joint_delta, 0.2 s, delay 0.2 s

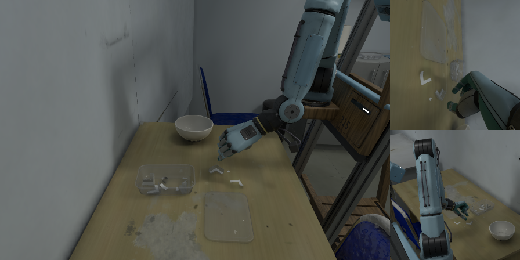R joints -68 31 -9 137 62 -42 -62, 591 261 65, 45 -42 -79, 72 69 4, 11, tips 15 28 124, 15 65 126, 6 44 74, -10 40 66, -22 39 59. Torso joints 535. Camera 660 990 524, 3 -89 -45, -100 -5 2

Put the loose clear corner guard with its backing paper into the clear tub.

R511522505501467490532499t500500501i500500500m500500500r500500500l501500500
